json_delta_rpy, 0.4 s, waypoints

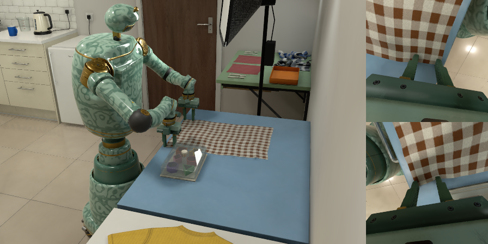R 351 -93 794, 0 0 -100, 100 -4 0, 38. L 366 233 794, 1 -1 -100, -100 5 -1, 38. Base. Camera 830 -1545 1638, -25 87 -43, 96 26 -2

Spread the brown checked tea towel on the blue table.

{"right": {"position": {"x": 3.3, "y": -0.9, "z": 19.0}, "rotation": {"roll": -0.4, "pitch": 0.7, "yaw": 0.0}}, "left": {"position": {"x": 2.8, "y": 1.2, "z": 18.2}, "rotation": {"roll": 0.5, "pitch": 0.0, "yaw": 0.0}}, "base": {"forward": -0.2, "left": 0.2, "turn_left": 0.0}}
